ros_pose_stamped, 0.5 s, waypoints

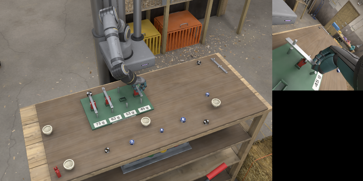R 457 -43 95, -4 0 -100, -5 100 0, 7, tips 12 28 104, 20 48 105, 5 48 105. Base. Camera 1423 -440 1160, -65 26 -72, 37 93 -1
pose: {position: {x: 0.4566, y: -0.0430, z: 0.0946}, orientation: {x: 0.026, y: -0.999, z: -0.001, w: 0.020}}
gripper: {position: 0.0067}
thumb: {thumb_x: 0.0121, thumb_y: 0.0285, thumb_z: 0.1040}
index: {index_x: 0.0198, index_y: 0.0478, index_z: 0.1051}
middle: {middle_x: 0.0049, middle_y: 0.0477, middle_z: 0.1047}
base: {forward: 0.0000, left: 0.0000, turn_left: 0.000}

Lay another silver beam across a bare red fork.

pose: {position: {x: 0.4567, y: -0.0426, z: 0.0796}, orientation: {x: 0.027, y: -0.999, z: 0.000, w: 0.022}}
gripper: {position: 0.0000}
thumb: {thumb_x: 0.0145, thumb_y: 0.0470, thumb_z: 0.0965}
index: {index_x: 0.0185, index_y: 0.0399, index_z: 0.1025}
middle: {middle_x: 0.0045, middle_y: 0.0393, middle_z: 0.1009}
base: {forward: 0.0000, left: 0.0004, turn_left: 0.000}
